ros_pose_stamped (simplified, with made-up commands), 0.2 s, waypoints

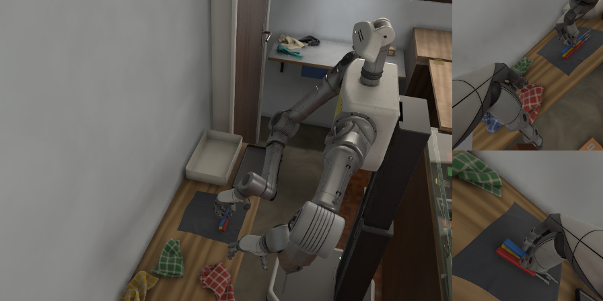R 486 168 44, -1 -1 -100, 100 4 -1, 9, tips 16 38 135, 25 64 135, 7 63 135, -11 61 131. L 321 417 159, 0 0 -100, -99 17 0, 104, tips 9 10 133, 25 -112 135, 6 -113 135, -11 -113 131. Base. Camera 178 1222 1371, 21 -72 -66, -96 -29 1
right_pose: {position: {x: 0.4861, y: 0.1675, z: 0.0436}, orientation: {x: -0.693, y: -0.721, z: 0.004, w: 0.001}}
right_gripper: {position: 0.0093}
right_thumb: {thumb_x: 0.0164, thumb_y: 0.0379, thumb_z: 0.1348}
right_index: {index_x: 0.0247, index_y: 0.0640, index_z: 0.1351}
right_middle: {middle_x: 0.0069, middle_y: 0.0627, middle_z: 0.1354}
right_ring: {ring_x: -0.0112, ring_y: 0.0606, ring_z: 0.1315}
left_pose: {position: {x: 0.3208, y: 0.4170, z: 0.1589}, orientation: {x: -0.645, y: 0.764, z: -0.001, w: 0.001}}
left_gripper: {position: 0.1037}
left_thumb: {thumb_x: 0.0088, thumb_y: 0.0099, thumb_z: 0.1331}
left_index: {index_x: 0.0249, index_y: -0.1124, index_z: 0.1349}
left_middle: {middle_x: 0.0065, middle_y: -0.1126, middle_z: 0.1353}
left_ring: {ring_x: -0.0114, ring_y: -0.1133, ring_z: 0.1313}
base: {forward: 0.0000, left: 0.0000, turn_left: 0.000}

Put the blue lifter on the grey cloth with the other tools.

right_pose: {position: {x: 0.4862, y: 0.1675, z: 0.0426}, orientation: {x: -0.692, y: -0.722, z: 0.003, w: 0.000}}
right_gripper: {position: 0.0000}
right_thumb: {thumb_x: 0.0164, thumb_y: 0.0539, thumb_z: 0.1298}
right_index: {index_x: 0.0238, index_y: 0.0567, index_z: 0.1326}
right_middle: {middle_x: 0.0058, middle_y: 0.0586, middle_z: 0.1338}
right_ring: {ring_x: -0.0108, ring_y: 0.0577, ring_z: 0.1305}
left_pose: {position: {x: 0.3210, y: 0.4173, z: 0.1588}, orientation: {x: -0.645, y: 0.764, z: -0.001, w: 0.001}}
